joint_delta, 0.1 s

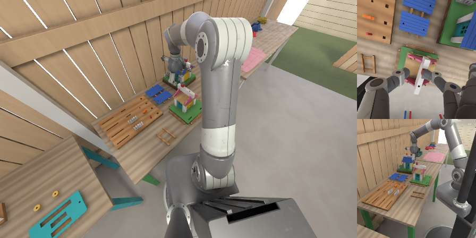R joints 5 27 11 88 -30 74 32, 656 20 266, 5 -5 -100, 72 -70 7, 32, tips 0 -29 175, 30 124 157, 0 26 177, -30 124 157. Torso joints 798. Base. Camera 8 143 813, 53 -11 -84, -20 -98 0

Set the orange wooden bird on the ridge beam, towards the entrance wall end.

R496506553523485469441484t500509498i500498502m500487496r500498502 B500500500
